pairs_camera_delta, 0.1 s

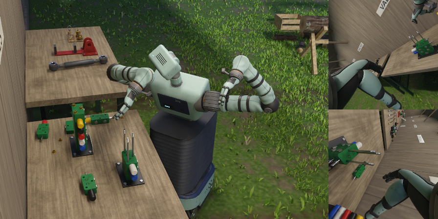R -207 10 1706, -72 59 35, -2 49 -87, 81, tips 13 -11 103, 20 89 104, 6 89 105. L 271 -36 1739, -19 96 22, 43 -12 89, 81, tips 13 10 103, 18 -89 104, 3 -90 105. Base. Camera 1157, 4 -86 -51

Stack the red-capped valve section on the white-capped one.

R: position x=-46 y=-10 z=+7 rotation rx=-2.0 ry=+6.6 rz=-0.6 thumb thumb_x=+0 thumb_y=+0 thumb_z=+0 index index_x=+0 index_y=+0 index_z=+0 middle middle_x=+0 middle_y=+0 middle_z=-1 | L: position x=+0 y=+0 z=+0 | base forward=+0 left=+0 turn_left=+0.0
